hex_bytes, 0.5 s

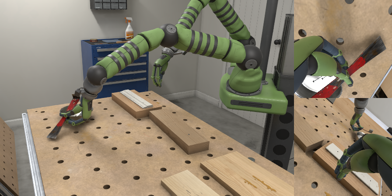R 70 385 1294, -8 99 -9, -69 -12 -71, 0, tips 14 38 145, 24 46 145, 6 47 145. L -341 450 1013, -86 42 30, -42 -91 6, 1, tips 19 -27 147, 23 -45 139, 7 -41 136. Camera 502, 0 34 94, 100 -1 0

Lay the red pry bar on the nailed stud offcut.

800800800800800800FFF80080080080080080080080080076E9AE5D0A8894AAC1FFF800800800800800800800800800
